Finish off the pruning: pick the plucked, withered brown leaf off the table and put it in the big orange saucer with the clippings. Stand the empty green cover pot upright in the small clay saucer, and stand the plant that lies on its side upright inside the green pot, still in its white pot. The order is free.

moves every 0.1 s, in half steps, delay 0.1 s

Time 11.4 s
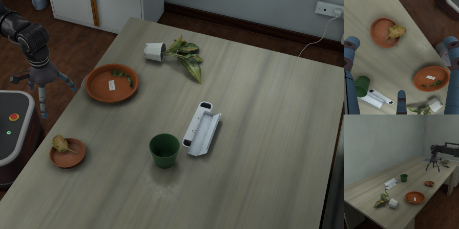C549 R400785519500600500504500600142t500418647i571541647m429541647e380724534

hold
R501500498499498502500t500506500i495497500m505497500
R505500493496492505500t500512500i490494500m510494500
R507500488492486510500t500511500i490494500m510494500
R512498481488480514500t500509499i491495499m509495499
R514496476485474520500t500506500i491495500m509495500
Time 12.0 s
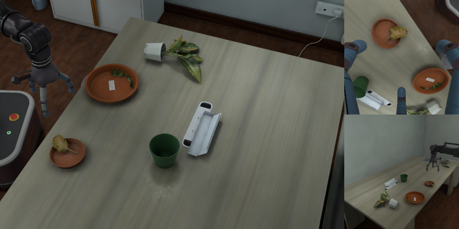C549 R400785518497600497500503600124t500430647i561535647m440535647e382724534

R517494475484472522500t500505500i490495500m510495500
R516492476486474522500t500506500i490494500m510494500
R513492479488478519500t500507500i490494500m510494500
R510492482489482515500t500508500i490494500m510494500
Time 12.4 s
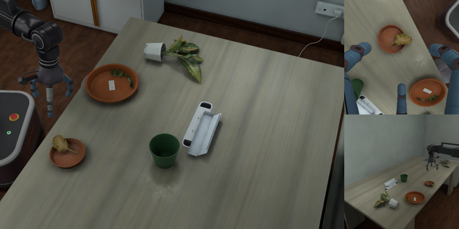C549 R403784514487599489485509598101t500437647i549529647m451529647e389724535

R507494488494486510500t500508500i490494500m510494500
R505496493495492507500t500508500i490494500m510494500
Rt500508500i490494500m510494500
Rt500509500i489494500m511494500
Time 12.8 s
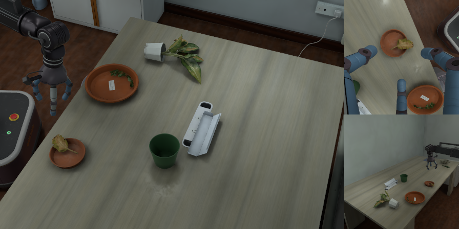C549 R404783512483597484478512597077t500447647i538522647m462522647e394724536

Rt500510500i495497500m505497500
Rt500512500i495497500m505497500
Rt500512500
Rt500503499i494497498m506497498
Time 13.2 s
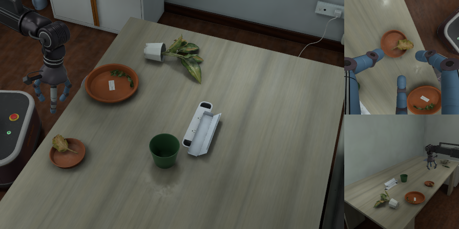C549 R404783511482597483477512597056t500460647i530517647m470517647e394724536

Rt500501500i499499500m501499500
R500504500t500501500i499499500m501499500
R500512500t500510498i491495497m509495497e501512498
R500526500t500516496i482490493m518490493e501526498
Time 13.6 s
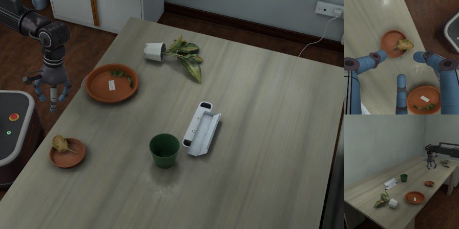C549 R404783511482597483477512597050t500464647i527515646m473515646e394724536

R500540500t500500501i502501500m498501500e501540498
R500556500t500496502i509505503m491505503e499550497
R500570500i512507504m488507504e498558495
R500574500e497562497
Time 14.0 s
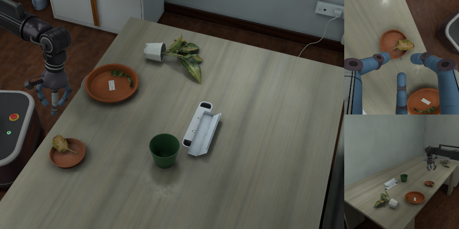C549 R404790511483597483477512597043t500468647i525514646m475514646e394729536

R500576500e499562497
R500576500e499562497
R500574500e501562498
R500574500e501562498
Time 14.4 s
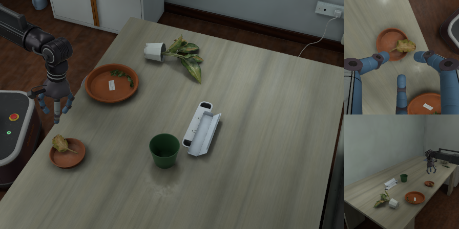C549 R404800511483597484478512597048t500468647i528516646m472516646e394739535

R500576500e501562498
R500574500e503562499
R500574500e501562498
R500576500e501562498
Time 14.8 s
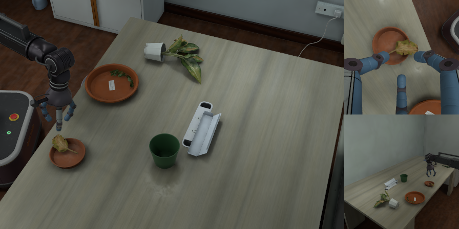C549 R404810511483597484478512597048t500468647i528516646m472516646e393749535

R500574500e501562498
R500574500e501562498
R500570500e502562501
R500562500e506562502
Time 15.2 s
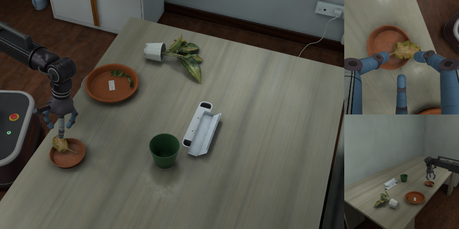C549 R404820511483597484478512597048t500468647i528516646m472516646e393759535

R500550500e506550502
hold
R500514500
hold
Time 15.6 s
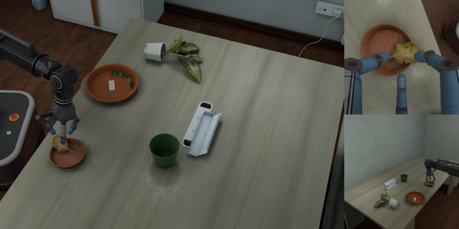C549 R404827511482597483477512597048t500468647i528516646m472516646e394767536

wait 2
R500508500e503510499
R500524500e503524499
R500542500e501542498
R500554500e501554498
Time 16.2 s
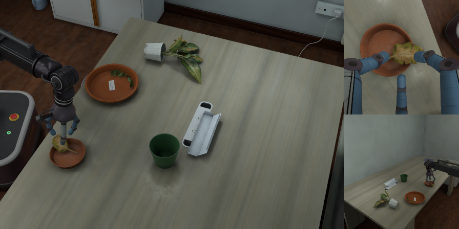C549 R404828511482597483477513597048t500468647i528516646m472516646e394768536

R500554500e503554499
R500542500e503542499
hold
hold
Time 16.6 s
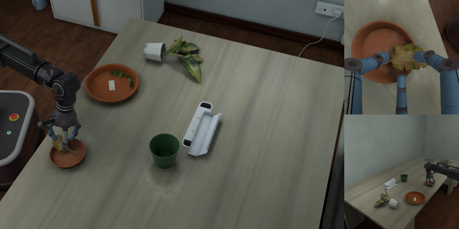C549 R404836511482597483477512597048t500468647i528516646m472516646e394776536

hold
hold
Rm497502502
Rm496503502
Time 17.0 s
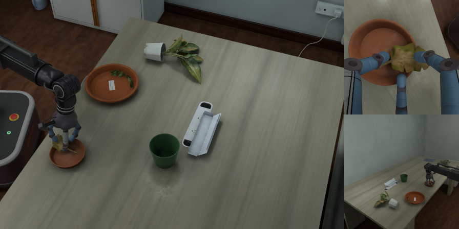C549 R404837511483597484477512597047t500468647i528516646m474514645e394778536

hold
Rt500505500i496498500m502499501
hold
Rt500505500i496498500m502499501
Rt500505500i496498500m504498500
Rt500505500i496498500m504498500
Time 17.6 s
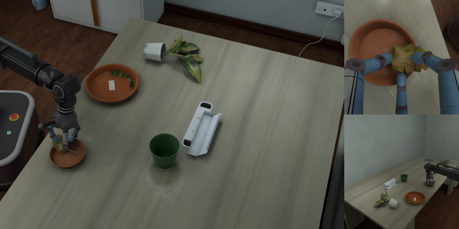C549 R404837511483597483477512597039t500473647i524514646m476513646e394778536

Rt500505500i496498500m504498500
Rt500505500i496497500m504498500
Rt500505500i496497500m504498500
Rt500505500i496497500m504498500
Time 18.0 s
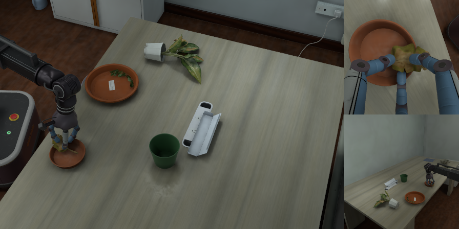C549 R404837511482597483477513597028t500479647i520511647m481511646e394778536

Rt500505500i496498500m504498500
Rt500505500i496498500m504498500
Rt500505500i496498500m504498500
Rt500505500i496498500m504498500
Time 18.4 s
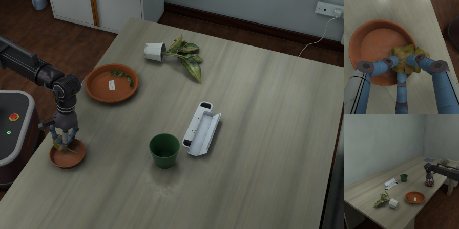C549 R404837511482597483477513597017t500486647i515509647m485509647e394778536

Rt500505500i496497500m504497500
Rt500505500i495497500m504497500
Rt500505500i495497500m504497500
Rt500505500i495497500m501500500
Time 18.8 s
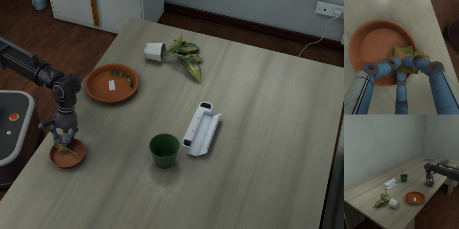C549 R404837511482597483477513597007t500491647i511506647m489506647e394778536

Rt500501499i494497499m500500499
Rt500504498i496498498m505497498
Rt500506496i493497495m510493494
Rt500510495i490495493m514492492
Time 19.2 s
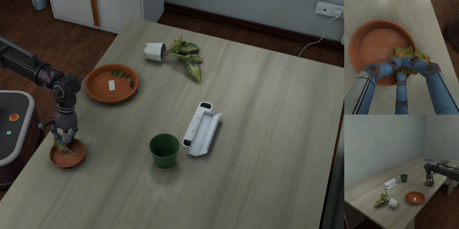C549 R404837511482597483477513597004t500493647i509504647m489506647e394778536

Ri489495493m514492492
hold
Ri489495494m512492494
hold
